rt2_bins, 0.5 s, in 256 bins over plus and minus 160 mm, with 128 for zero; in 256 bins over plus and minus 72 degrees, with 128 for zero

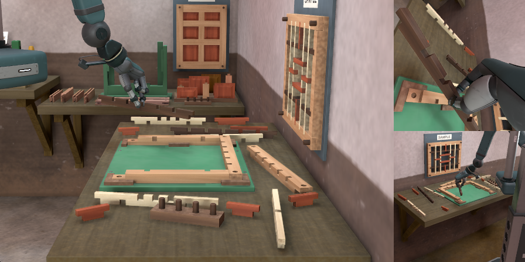R 226 441 136, 34 3 -94, -8 100 0, 0, tips 16 36 124, 16 57 125, 6 45 63. Base. Camera 1269 -736 413, -57 79 -22, 81 58 1

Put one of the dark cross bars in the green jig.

0 173 90 141 131 147 88 254 128 128 128 128 128 128 128 128 128 128 128 128
